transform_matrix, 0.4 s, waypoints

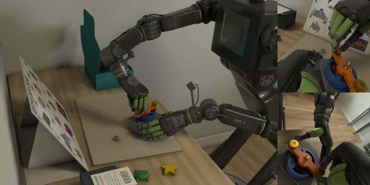R 481 41 910, -1 0 -100, -65 76 1, 7, tips 15 32 124, 15 64 125, 6 44 74, -10 40 66, -22 39 60. L 423 50 848, 41 -74 -53, -88 -48 0, 96, tips 16 15 121, 22 -111 121, 6 -110 124, -11 -103 122, -28 -104 103. Base. Camera 826 994 1529, -30 -83 -48, -95 32 5
right matrix: -0.757 -0.653 -0.009 0.481 -0.653 0.757 0.000 0.041 0.007 0.006 -1.000 0.910; gripper: 0.007; thumb: 0.015 0.032 0.124; index: 0.015 0.064 0.125; middle: 0.006 0.044 0.074; ring: -0.010 0.040 0.066; little: -0.022 0.039 0.060
left matrix: 0.254 -0.876 0.409 0.423 -0.471 -0.481 -0.739 0.050 0.845 -0.004 -0.535 0.848; gripper: 0.096; thumb: 0.016 0.015 0.121; index: 0.022 -0.111 0.121; middle: 0.006 -0.110 0.124; ring: -0.011 -0.103 0.122; little: -0.028 -0.104 0.103
base: 0.000 0.000 0.000

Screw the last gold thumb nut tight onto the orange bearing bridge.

right matrix: -0.947 -0.322 -0.007 0.483 -0.322 0.947 -0.006 0.040 0.008 -0.003 -1.000 0.910; gripper: 0.000; thumb: 0.016 0.043 0.121; index: 0.017 0.052 0.122; middle: 0.006 0.044 0.069; ring: -0.010 0.040 0.061; little: -0.020 0.039 0.055
left matrix: 0.253 -0.883 0.395 0.423 -0.475 -0.469 -0.745 0.050 0.843 0.001 -0.538 0.848; thumb: 0.016 0.004 0.123; index: 0.021 -0.097 0.125; middle: 0.006 -0.098 0.126; ring: -0.011 -0.102 0.122
